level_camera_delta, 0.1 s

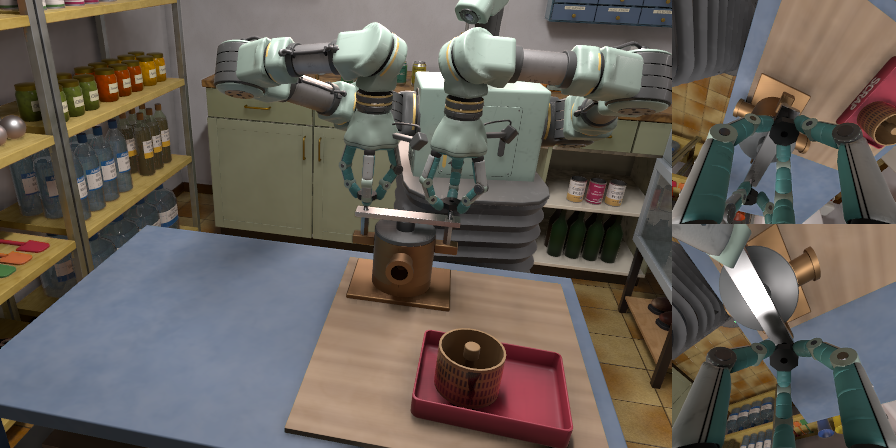R 67 377 886, 0 100 0, -93 0 -38, 26, tips 0 -20 146, 17 10 145, -20 12 146. L 209 376 860, 0 100 0, 69 0 -72, 27, tips 0 21 146, 18 -11 146, -18 -11 146. Base. Camera 1446, 1 44 90, 100 -3 0

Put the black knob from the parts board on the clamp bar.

R500507500500500500485t500520490i476489486m526484484 L500507500500500500485t500479490i475515485m525515484 B500500500
